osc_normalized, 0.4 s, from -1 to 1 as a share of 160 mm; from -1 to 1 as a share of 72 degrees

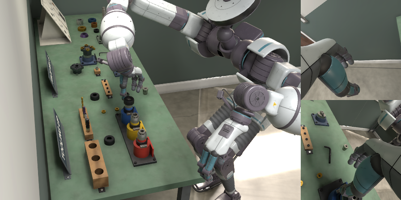R 620 -79 950, 1 0 -100, -89 -45 -1, 65, tips 26 13 153, 34 98 155, 9 99 154. L 662 530 1035, 0 1 -100, -95 -31 0, 62, tips 21 -17 154, 34 -99 155, 9 -99 155. Camera 1292 1105 1851, -45 -69 -57, -85 53 4

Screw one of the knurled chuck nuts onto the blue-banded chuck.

[-0.120, 0.211, 0.001, 0.000, 0.000, 0.001, 0.06, -0.025, 0.012, -0.006, 0.000, 0.000, 0.000, 0.000, 0.000, 0.000, -0.008, 0.008, 0.000, 0.000, 0.000, 0.001, -0.05, 0.000, 0.000, 0.000, 0.000, 0.000, 0.000, 0.000, 0.000, 0.000]
